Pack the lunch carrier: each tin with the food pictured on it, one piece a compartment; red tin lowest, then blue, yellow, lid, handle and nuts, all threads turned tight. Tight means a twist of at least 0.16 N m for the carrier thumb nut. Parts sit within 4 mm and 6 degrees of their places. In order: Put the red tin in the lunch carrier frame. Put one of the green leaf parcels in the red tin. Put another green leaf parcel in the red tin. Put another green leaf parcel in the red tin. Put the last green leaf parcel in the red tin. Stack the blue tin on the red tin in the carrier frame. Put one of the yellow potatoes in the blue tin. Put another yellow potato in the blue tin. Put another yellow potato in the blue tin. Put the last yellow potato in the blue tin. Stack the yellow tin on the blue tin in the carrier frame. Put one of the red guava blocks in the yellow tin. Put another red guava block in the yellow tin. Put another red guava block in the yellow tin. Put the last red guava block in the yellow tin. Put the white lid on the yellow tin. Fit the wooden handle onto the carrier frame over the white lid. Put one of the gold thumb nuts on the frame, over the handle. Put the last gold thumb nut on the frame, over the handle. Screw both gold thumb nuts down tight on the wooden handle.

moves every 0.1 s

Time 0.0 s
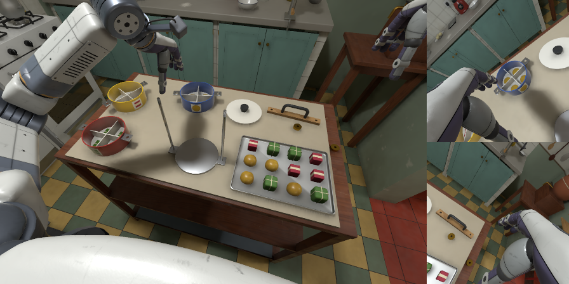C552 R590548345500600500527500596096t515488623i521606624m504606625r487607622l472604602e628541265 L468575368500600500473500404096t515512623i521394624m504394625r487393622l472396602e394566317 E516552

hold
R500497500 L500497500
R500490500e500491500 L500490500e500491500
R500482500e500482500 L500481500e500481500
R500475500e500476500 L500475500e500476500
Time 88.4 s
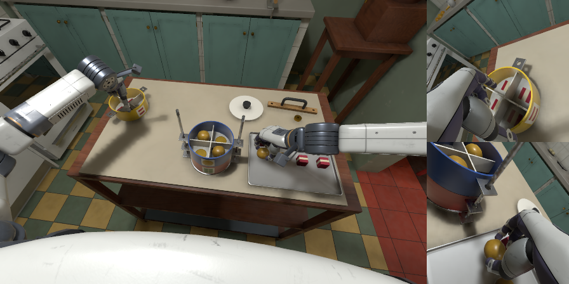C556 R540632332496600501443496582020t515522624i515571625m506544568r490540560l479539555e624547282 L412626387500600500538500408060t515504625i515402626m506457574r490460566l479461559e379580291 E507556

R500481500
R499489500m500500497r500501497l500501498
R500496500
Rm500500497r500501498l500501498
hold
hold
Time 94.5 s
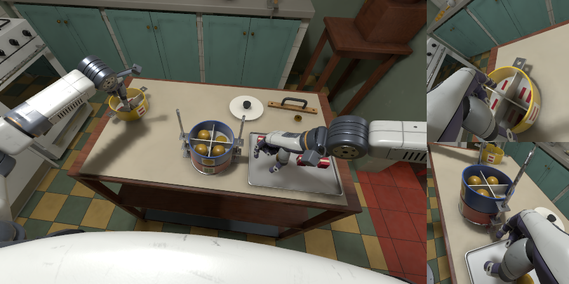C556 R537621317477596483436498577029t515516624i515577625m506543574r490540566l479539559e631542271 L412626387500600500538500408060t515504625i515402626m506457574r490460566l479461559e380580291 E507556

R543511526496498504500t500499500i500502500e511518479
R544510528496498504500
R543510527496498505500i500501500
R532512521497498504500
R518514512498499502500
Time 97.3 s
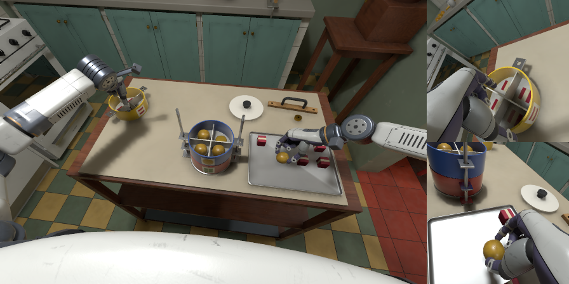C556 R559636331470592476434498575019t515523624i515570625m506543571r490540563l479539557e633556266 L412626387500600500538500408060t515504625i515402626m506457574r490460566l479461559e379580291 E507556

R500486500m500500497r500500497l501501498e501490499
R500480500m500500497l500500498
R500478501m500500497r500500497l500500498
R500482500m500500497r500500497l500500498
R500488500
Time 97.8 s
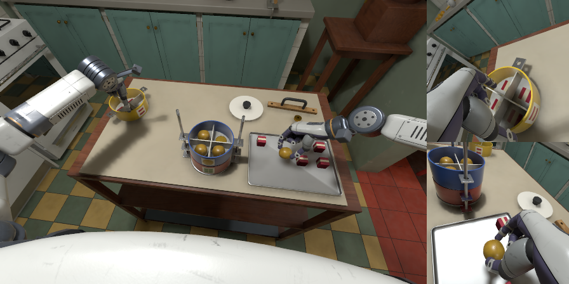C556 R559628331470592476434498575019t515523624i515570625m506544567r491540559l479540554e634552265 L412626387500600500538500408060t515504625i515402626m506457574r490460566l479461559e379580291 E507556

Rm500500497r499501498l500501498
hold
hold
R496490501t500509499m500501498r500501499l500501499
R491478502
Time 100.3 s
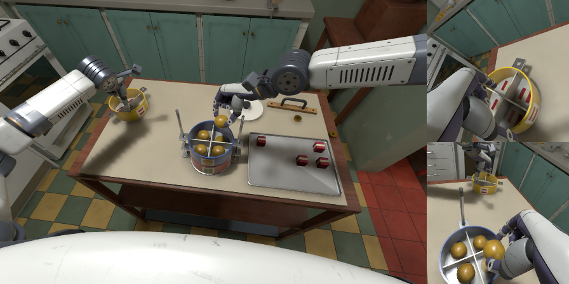C556 R504603341468592477438499578019t515523624i515570625m506545563r490542556l478542551e603526298 L412626387500600500538500408060t515504625i515402626m506457574r490460566l479461559e379580291 E507556

R500546499500501500500e492519511
R500539500e499528508
R501529500
R501519500t502507499i501493499r500501500
R500509500t500502500i500498500
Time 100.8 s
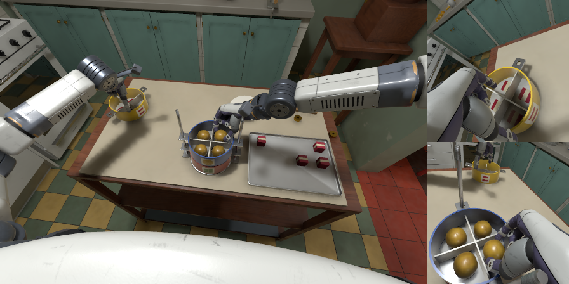C556 R505618341468592477439498579020t515523624i515570625m506545563r490542556l478542551e602536302 L412626387500600500538500408060t515504625i515402626m506457574r490460566l479461559e379580291 E507556

Rt500499500i500501500r500499500
Rt500498500i500502500r500499500
hold
R501500500t500498500m500499502r500500502l500499501
R501499500
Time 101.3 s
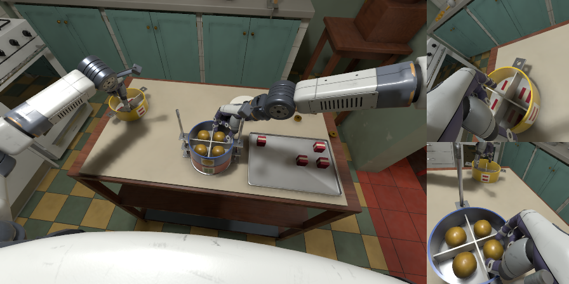C556 R505619341468592477439498579022t515521624i515573625m506544564r490542557l478541552e602537302 L412626387500600500538500408060t515504625i515402626m506457574r490460566l479461559e379580291 E507556

R500494500m500500502
R500487500l500500501
R500484500m500500502r500499502l501500502
R500485500m500499505r500500503l501499504
R500490500m500500506r500500504
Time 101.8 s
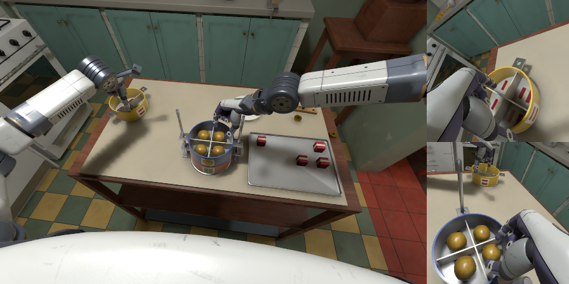C556 R505613341468592477439498579023t515520624i515573625m506544567r490541560l479540554e603534301 L412626387500600500538500408060t515504625i515402626m506457574r490460566l479461559e379580291 E507556

Rm500500506r500500504l500499504
Rm500500504r499500503l500499503
Rm500500502l500500502
Rm500500502r500500502l500500502
R500494500 L500504500
R500484500501501500500 L500510500
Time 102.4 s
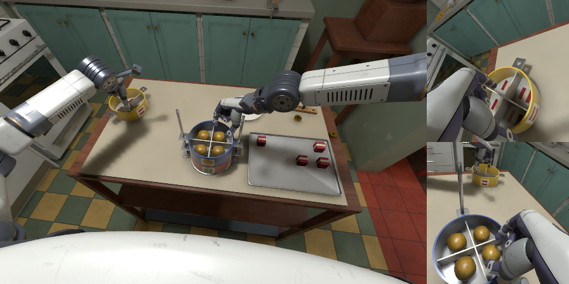C556 R505611341468592477439499579023t515520624i515573625m506543574r490541565l478539559e603534301 L412627387500600500538500408060t515504625i515402626m506457574r490460566l479461559e379580291 E507556

R500469500501503500500r500499501l501500500e501477493 L500517500
R500454500501505499500 L500522499
R500445500501507499500i500501500 L500523499
R499442499501507499500 L500519499
R501442499500507499500e502467483 L500513500t500496500i500504500
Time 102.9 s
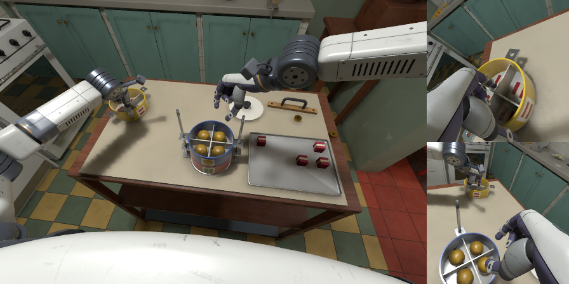C556 R505589341467593482446497584023t515520624i515574625m506543574r490540566l479539560e605520295 L412636387500600500538500408060t515504625i515402626m506457574r490460566l479461559e381584291 E507556

R503442499501508498500
R512449497501508498500 Lt500496500i500504500
R527458494501509499500 Lt500496500i500503500
R544473492501509499500e530495463 Li500504500
R554487490501508499500e534503460 Lt500496500
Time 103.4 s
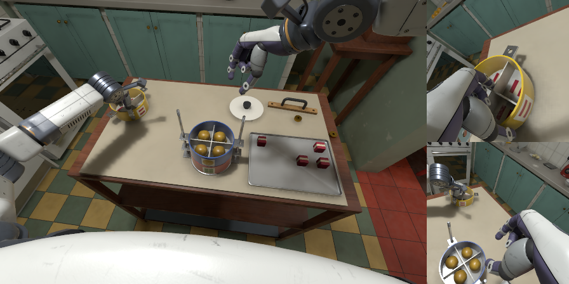C556 R515566339467594489459497591023t515520624i515574625m506543574r490540566l479539560e612509281 L412638387500600500538500408051t515498625i515408626m506457574r490460566l479461559e381584290 E507556

R558497490500507498500e537512459 Lt500501500i500499500
R558500490500507498500e536518459 Lt500495500i500505500m500500499r500500499
R556500490500507499500e532521458 Lt500489501i501511501m500500497r500500497l500500497
R557500490500507499500e530524456 Lt501484500i501516500l501500497
R557500490500507498500e526527458 L500500500m500500497r500500497
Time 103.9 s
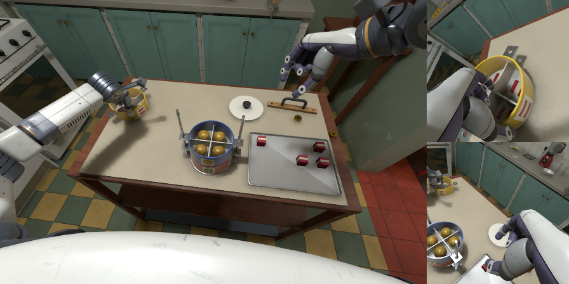C556 R544564334468594494471497596023t515520624i515574625m506543574r490540566l479539560e630518259 L412638387500600500538500408048t515496625i515410626m506456572r490460564l479461557e381584290 E507556

R557501490500507498500e522528458 Lt501484500i501516500m500500497r500500497l501499498
R557503490501507498500e518530459 L500499500m500500497l501500498
R555507490501508498500 L500496500t500484500m500500497r500500497l500500498
R547519491500509498500 L500491500m500500497l500500498
R533536494500509498500 L500485500m500500497r500499497l500500498
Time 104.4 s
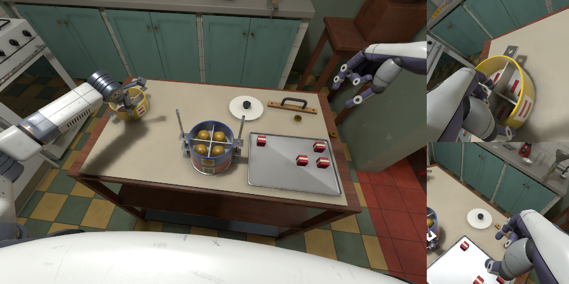C556 R572568330470595499485496599023t515520624i515574625m506543574r490540566l479539560e639534239 L412637387500600500538500408048t515496625i516410626m506456567r490460560l479460554e381584291 E507556

R518550497500508498500t501499500i500501500 L500481500
R507556498500508498500 L500481501m500500497r500499498l500499498
R501557499500507498500t500499500e502515500 L500486500
R499558500501507498500 L500492500
R499558500501507498500 Lt501484500i500515500m500499499r500499499l500499499
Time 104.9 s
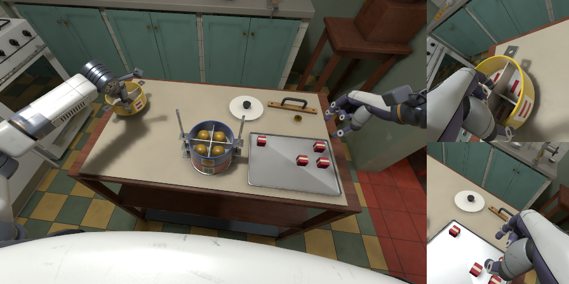C556 R577595329473596503498496600025t515519624i515575625m506543574r490540566l479539560e640543236 L412629387500600500538500408048t515496625i516410626m506456564r490459557l478459552e380581291 E507556

R500559499500508498500
R500558499500508498500e500511517
R500557500501507498500e498515519 Lt502484500r499499499e500500500
R500550500501506499500
R500537500
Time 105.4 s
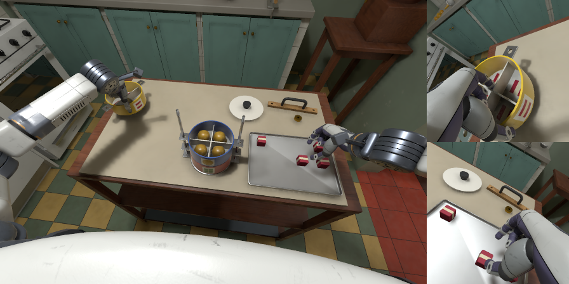C556 R577624329476597506510496599025t515519624i515575625m506543574r490540566l479539560e640549245 L412629387500600500538500408048t516496625i515410626m506455563r490457556l478458551e380581291 E507556

R500523500500502499500
hold
hold
hold
hold
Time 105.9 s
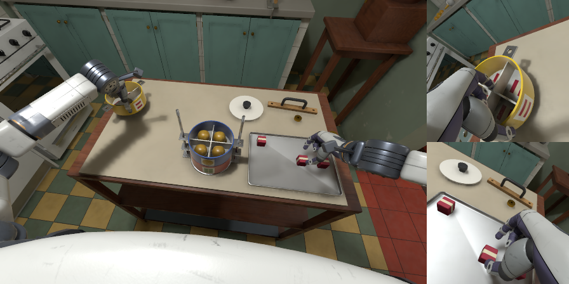C556 R577630329477597507512496599025t515519624i515575625m506543574r490540566l479539560e639550247 L412629387500600500538500408048t516496625i515410626m506455563r490457556l478458551e380581291 E507556

Lt500484500
hold
R500500499 L500494500
L500484500
L509474497500502501500
L524470492500507501500
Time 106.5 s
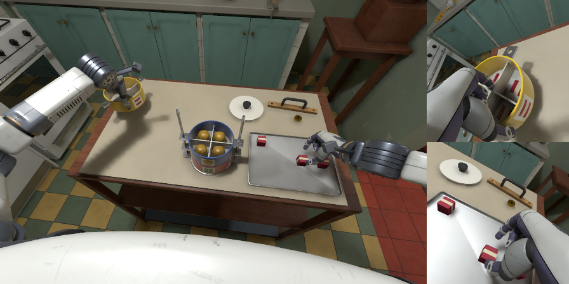C556 R577630329477597507512496599025t515519624i515575625m506543574r490540566l479539560e639550247 L415623386500600500537500407048t516496625i515410626m506455563r490457556l478458551e380580291 E507556

L539470487500511500500
L546472485500513500500
L549474484500514500500
L550476484500515500500
L549477483500515500500e511497514
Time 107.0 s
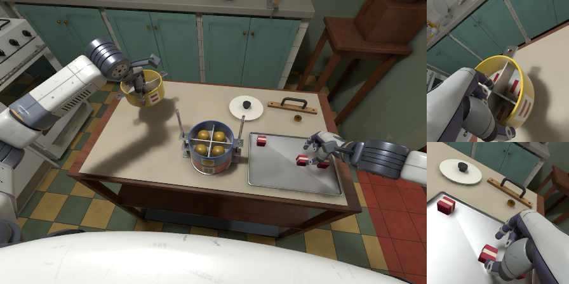C556 R577630329477597507512496599025t515519624i515575625m506543574r490540566l479539560e639550247 L438609379500600500514500401048t516496625i515410626m506455563r490457556l478458551e383579296 E507556

L548476483500514500500e513497516
L548476484500514500500e515497518
L549477484500514500500
L549476484500514500500
L549476484500514500500
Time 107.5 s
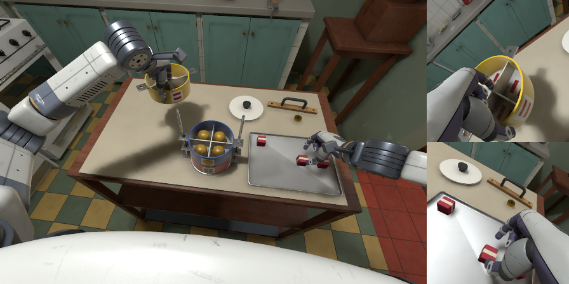C556 R577630329477597507512496599025t515519624i515575625m506543574r490540566l479539560e639550247 L463597370499600500489500401048t515496625i515410626m506455563r490457556l478458551e391578305 E507556

R500500500 L549475484500515500500
L548476484500514500500
L548476482500514500500
L548477480500515499500
L541479473500516499500e522491515
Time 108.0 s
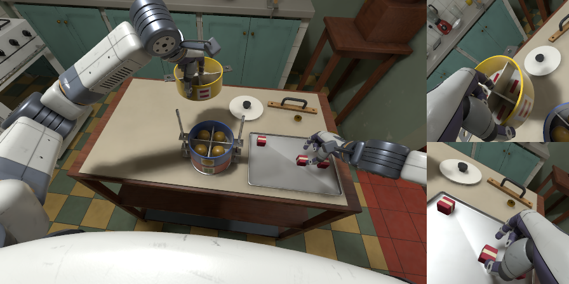C556 R577630329477597507512496599025t515519624i515575625m506543574r490540566l479539560e639550247 L487586361500600501464500407048t515496625i515410626m506455563r490457556l478458551e406576316 E507556

L530483461500517500500
L515489451500517500500
L503495445500516500500t499484499
L494500445500514500500
L492504446499514500500
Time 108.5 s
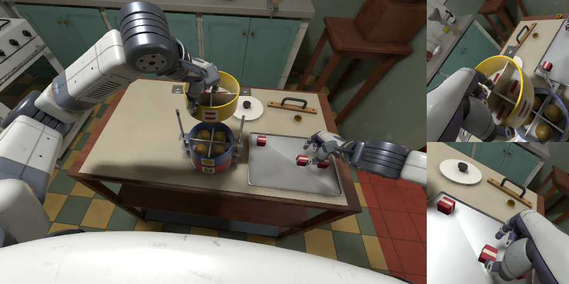C556 R577630329477597507512496599025t515519624i515575625m506543574r490540566l479539560e639550247 L492582339499600501442501419048t514496624i515410626m506455563r490457556l478458551e406575317 E507556

L494510459499511500500
L497517477
L499516494
L500510500t502485500
hold
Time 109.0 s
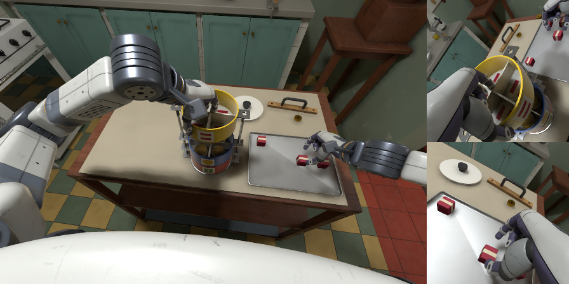C556 R577630329477597507512496599025t515519624i515575625m506543574r490540566l479539560e639550247 L491588328499600501434500425048t514496624i515410626m506455563r490457556l478458551e402579313 E507556

hold
hold
L500502499501499499500
L500505499
L499507499501499499500
L499507500
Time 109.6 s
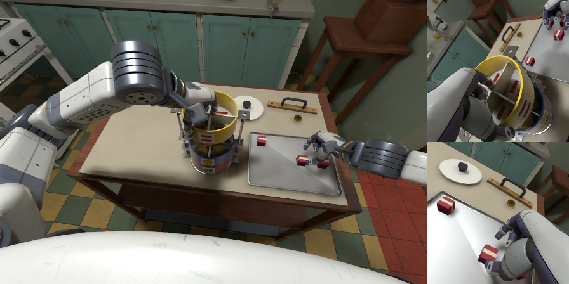C556 R577630329477597507512496599025t515519624i515575625m506543574r490540566l479539560e639550247 L491590328500600501435501424048t515496624i515410626m506455563r490457556l478458551e401580311 E507556

L500507500
L501506500
hold
L500501500
hold
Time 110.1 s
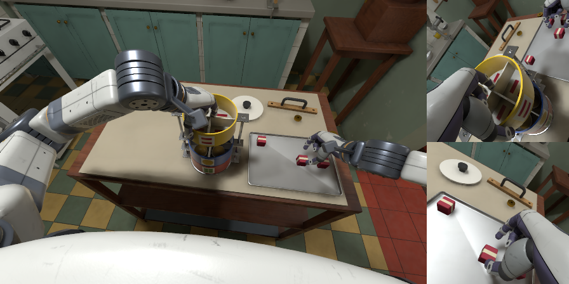C556 R577630329477597507512496599025t515519624i515575625m506543574r490540566l479539560e639550247 L491593328500600502435501424048t515496624i515410626m506455563r490457556l478458551e400582310 E507556

hold
L500511500
L500523500
L500530499
L500528500
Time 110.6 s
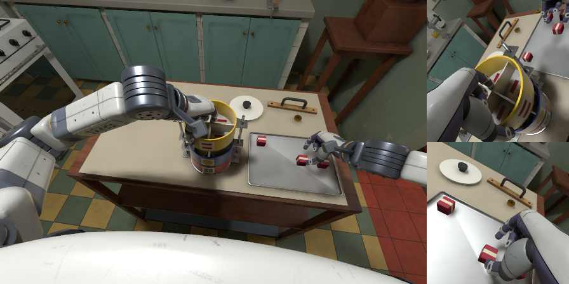C556 R577630329477597507512496599025t515519624i515575625m506543574r490540566l479539560e639550247 L491599328500600501435501424048t515496624i515410626m506455563r490457556l478458551e398585307 E507556

L500523500
L500517500t501488500i501512500
L500508500t500496500i500504500
Lt500501500i500499500
Lt500503500i500497500
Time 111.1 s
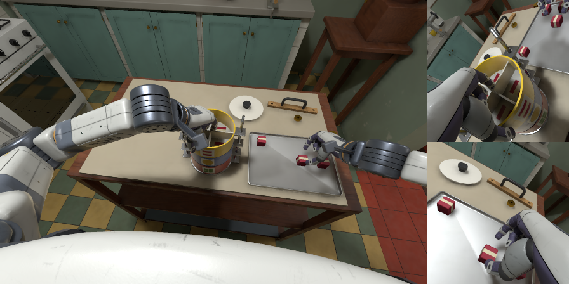C556 R577630329477597507512496599025t515519624i515575625m506543574r490540566l479539560e639550247 L491608328500600502435501424050t515497624i515409626m506455563r490457556l478458551e397589304 E507556

Lt500505500i500495500
Lt500507500i500493500m500501505r500500503l501502502
Lt500505500i500496500m500502507r500501504l501502505
Lt500502500m500501509r500502507l500501504
Lm500500506l500501503
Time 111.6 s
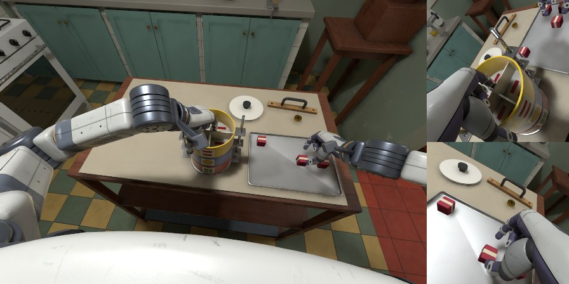C556 R577630329477597507512496599025t515519624i515575625m506543574r490540566l479539560e639550247 L491608328500600502435502424059t515504624i515403626m506457571r490459562l478460555e397589304 E507556

Lm500499504r500500503l500500502
Lr500500502
Lr500500502l501500502
Lm500500501
Lr500500502l501500502
R500504500 L500495500r500501501
R500511500 L500486500
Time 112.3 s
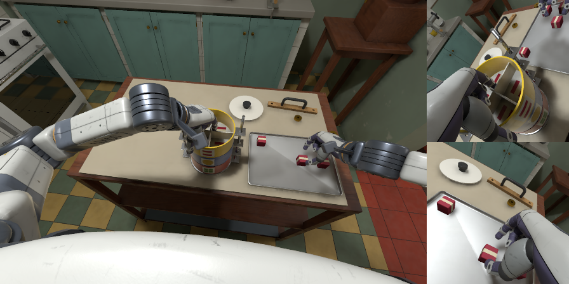C556 R577631329477597507512496599025t515519624i515575625m506543574r490540566l479539560e639551248 L491606328500600502435502424059t515504624i515403626m506456574r490460566l479461559e397589304 E507556

R500517500 L495474502500498500500l500500501
R501518500 L487466505499495500500
R501514500t500505500i500495500 L475464510500490500500e487475504
R500507500 L463469514500485500500
Rt500505500i500495500 L455475517500482500500
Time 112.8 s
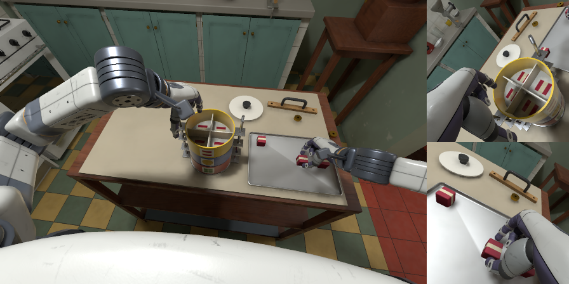C556 R577638329477597507512496599019t515523624i515571626m506543574r490540566l479539560e638553250 L479591332500600502448502415059t515504624i515403626m506456574r490460566l478461560e392579306 E507556

Rt500504500i500495500 L453478518499482500500
Rt500504500i500495500 L453478519499482500500
Rt500504500i500495500 L455479519499482501500
Rt500502499i500497499 L455479518500481501500
Rt501506498i501493498m500500498r500500498l500500498 L453480519500481501500
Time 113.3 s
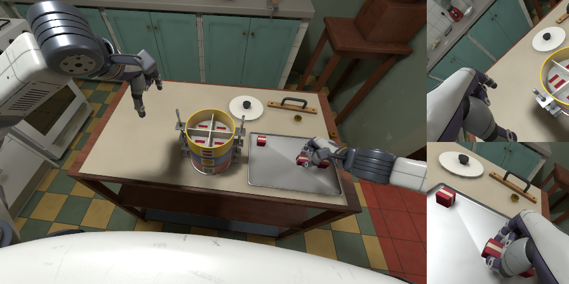C556 R577637329477597507512496599015t515525624i515567626m506543574r490540566l479539559e638553250 L456580341500600501478501402059t515504624i515403626m506456574r490460566l478461560e380570297 E507556

Rt501508498i501491498m500500497r500500497 L452483519500481500500
Ri501492498m500500497l501500497 L452487519500482500500
Rt501509498m500500497r500500497 L451492519500482500500
Rm500500497r500500497l501501497 L450496520500481500500
R500499500t500509498m500500497 L450499520500481500500
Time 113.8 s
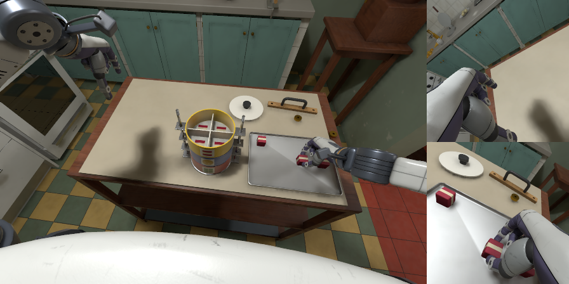C556 R577637329477597507512496599014t515526624i516567625m506544569r490540561l479540555e638553250 L431575351500600500511500401059t515504624i515403626m506456574r490460566l478461560e371564287 E507556

R500496500m500500497r500500497l500500498 L451500520500482500500
R500490500m500500497l500500498 L459503516500485501500
R500483500m500500497r500501497l500500498 L473508511500490501500
R500479500 L486510505500495500500
R500479500m500500497l500501498 L496506502
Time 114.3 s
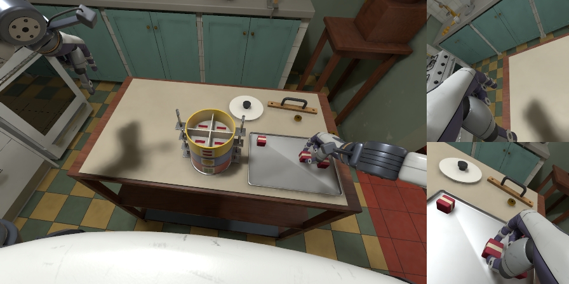C556 R577630329477597507512496599014t515526624i515567625m507544565r490541558l479540553e639551248 L416578357500600500529500404059t515504624i515403626m506456574r490460566l478461560e367561280 E507556

R500484500m500501498r499501498
hold
L500500500
Rt502508498m500501499r500502499l500501499
hold
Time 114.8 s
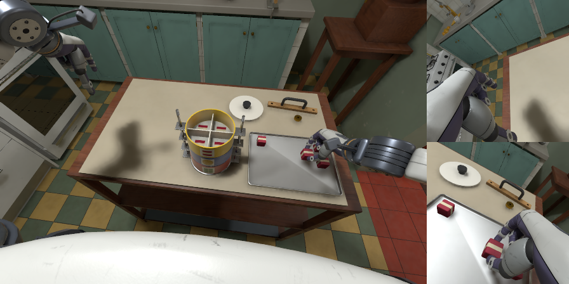C556 R577627329477597507512496599015t515526624i515567625m507545563r490542556l478541551e639550246 L416578357500600500529500404059t515504624i515403626m506456574r490460566l478461560e367561280 E507556

R499498500
R495490501
R488479502e500493505
R476468504e497489513
R466459505e495484523
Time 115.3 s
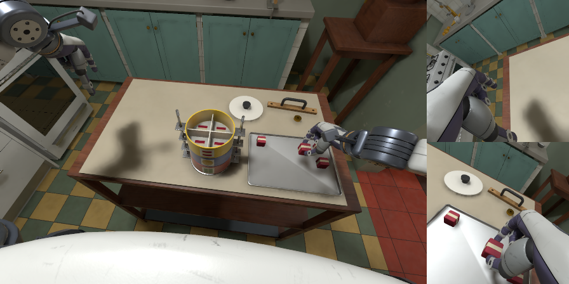C556 R570618330477597507512496599015t516526624i515567625m507545563r490543556l478542550e639548248 L416578357500600500529500404059t515504624i515403626m506456574r490460566l478461560e367561280 E507556

R461455506500500500500
R461454506
R460455506t500508499i501492498
R461456506
R461455506e480472536
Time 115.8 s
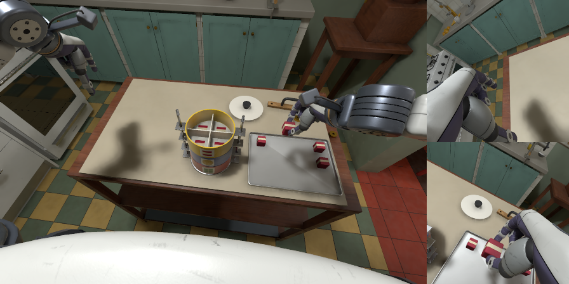C556 R550595333477597507512496599015t515526624i515567625m507545563r490543556l478542550e633539265 L416578357500600500529500404059t515504624i515403626m506456574r490460566l478461560e367561280 E507556

R460455507e477467535
R458458507e472465535
R454463507
R450473508
R445482509
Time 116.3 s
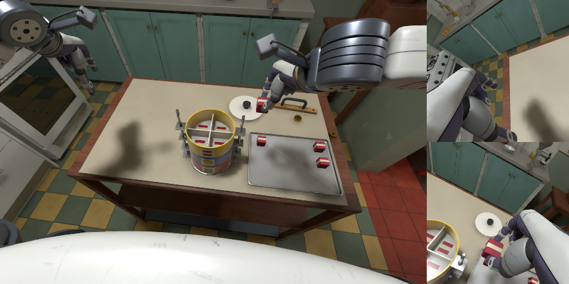C556 R530578336477597507512496599015t515526624i515567625m507545563r490543556l478542550e618523283 L416578357500600500529500404059t515504624i515403626m506456574r490460566l478461560e367561280 E507556

R442493510e449484543
R441502510e446488540
R443513509e445496537
R448523508e448506533
R455533507
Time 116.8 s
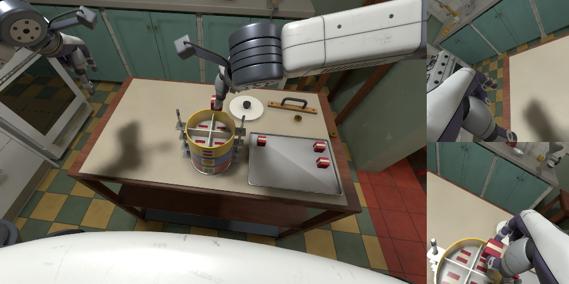C556 R499582341477597507512496599015t515526624i515567625m507545563r490543556l478542550e591519303 L416578357500600500529500404059t515504624i515403626m506456574r490460566l478461560e367561280 E507556

R464539506
R477542503
R490538501e485522511
R498529500e493516506
R500520500t500506499i501494499e497512504
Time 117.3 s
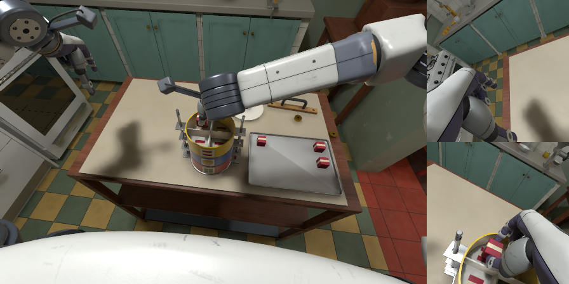C556 R490599342477597507512496599015t515526624i515567625m507545563r490543556l478542550e579529311 L416578357500600500529500404059t515504624i515403626m506456574r490460566l478461560e367561280 E507556

R500510500t500502500i500498500e499506502
Rt500499500i500501500
Rt500497500i500503500
hold
hold
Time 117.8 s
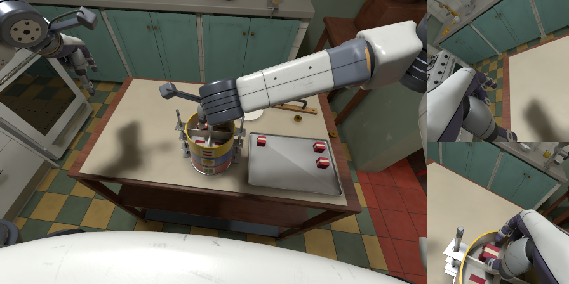C556 R490602342476597507512496599019t515523625i515569625m507545563r490543556l478542550e578531312 L416578357500600500529500404059t515504624i515403626m506456574r490460566l478461560e367561280 E507556

Rt500499500i500501500m500499504r500498504l500499503
Rm500498507r500499504
Rm500499508r500498507l501498506
Rm500500507r500500504l500499503
Rm500500505r500500504
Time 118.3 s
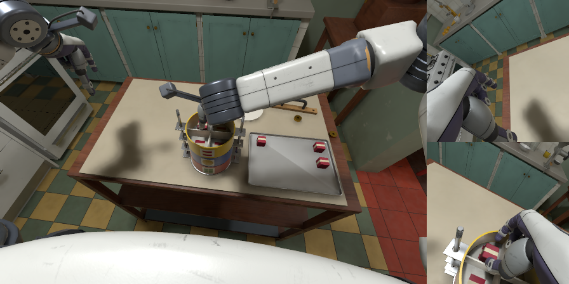C556 R490602342476597507512496599020t515523625i516570626m507544572r490541562l478540556e578531312 L416578357500600500529500404059t515504624i515403626m506456574r490460566l478461560e367561280 E507556

Rm500500502r500500502l500500502
Ri499501500m500500502r500500502
Rr500500502
R501495500l501500502
R501485500r500499501
R508473498500500499500
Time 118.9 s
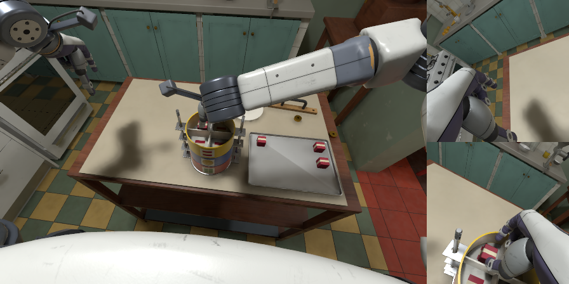C556 R491600342476597507512496599020t515522625i515572626m507544574r490541566l479540559e579530311 L416578357500600500529500404059t515504624i515403626m506456574r490460566l478461560e367561280 E507556

R520465496500500496500l500499501
R533463495499501494500e526471481
R541466494499501493500e531472477
R546473493499500493500t500499500e536478474
R549482492499500493500e539488474
